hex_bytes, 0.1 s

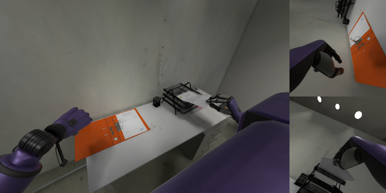R 571 590 769, -71 20 68, -15 -98 14, 0, tips 26 69 218, 37 90 220, 7 86 218, -22 88 213, -48 92 191. L -441 612 525, -43 72 54, -62 20 -76, 7, tips 26 -47 218, 37 -97 219, 10 -62 126, -16 -58 117, -34 -59 109. Camera 857, 0 57 82, 100 -1 0

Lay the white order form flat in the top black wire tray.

7F67FD84382480A7FFFFF800800800800800800800800800800800800800800800800800800800800800F58800800800800800800800800800800800800800800800
